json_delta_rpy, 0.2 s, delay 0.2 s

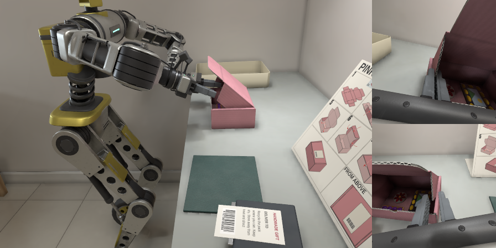R 436 -107 917, 89 14 -43, 22 -97 13, 20. L 470 113 874, 99 -1 -14, -2 -100 -1, 2. Base. Camera 424 -977 1230, -8 89 -44, 100 6 -6

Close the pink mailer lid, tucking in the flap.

{"right": {"position": {"x": 7.4, "y": -8.1, "z": 14.8}, "rotation": {"roll": -5.3, "pitch": 7.6, "yaw": 8.7}, "grip": 0.22}, "left": {"grip": 0.00}}
